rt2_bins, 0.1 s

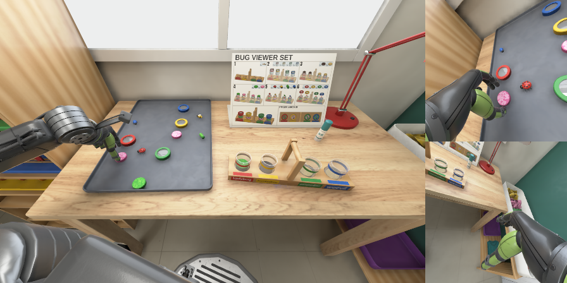R 194 -466 919, 0 0 -100, 99 -14 0, 96, tips 15 -12 123, 21 106 124, 4 106 125, -13 107 122, -28 104 102. L 319 465 789, 1 -1 -100, -68 -74 0, 52, tips 15 -13 125, 24 -80 126, 7 -81 125, -10 -40 66, -22 -39 59. Base. Head 20 45. Camera 95 28 1191, 67 24 -70, 34 -94 0

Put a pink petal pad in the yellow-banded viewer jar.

0 128 128 128 128 128 128 0 128 128 128 128 128 128 128 128 128 128 128 128 128 128 128 128 129 122 128 128 128 116 128 128 128 128 128 128 128 128 128 128 128 128 128 128 128 128 128 128 128 128
